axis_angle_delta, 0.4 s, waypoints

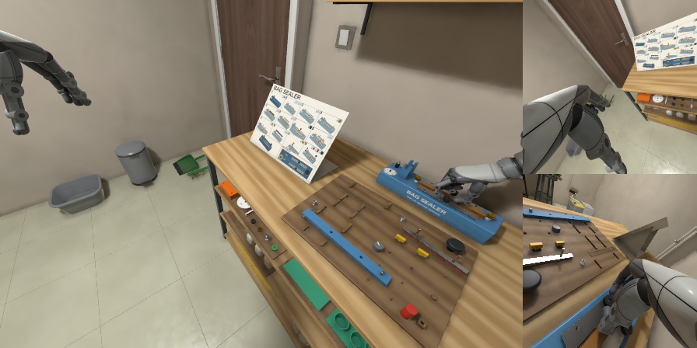R 628 -572 75, 2 4 -100, 44 90 5, 13, tips 16 30 122, 18 71 123, 7 47 80, -11 44 71. L 473 398 414, 0 0 -100, -100 0 0, 104, tips 9 10 133, 25 -112 135, 6 -113 135, -11 -113 131. Base. Camera 139 4 567, 76 5 -65, 6 -100 0

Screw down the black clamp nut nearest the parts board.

right position: 0.0 0.0 0.0; rotation: -0.25 0.89 -0.39 0.1; gripper: 0.0; thumb: 0.2 1.0 0.1; index: 0.0 -0.4 0.1; middle: 0.0 0.0 0.0; ring: 0.0 0.0 0.0
left position: 0.0 0.0 0.0; rotation: -0.85 -0.52 -0.10 0.1
base: 0.0 0.0 0.0
